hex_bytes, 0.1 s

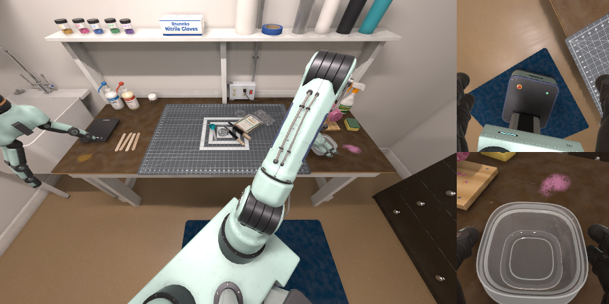R 555 670 585, 77 60 22, 27 1 -96, 137, tips 0 -81 177, 15 79 178, -15 79 178. L -520 388 281, 0 100 0, 45 0 89, 152, tips 0 92 177, 15 -91 178, -15 -91 178. Camera 1506, 0 79 61, 100 0 0

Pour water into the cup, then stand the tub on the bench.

8208027798008008000008007DA80080082680080081F800800800800800800800000800800800800800800800800800
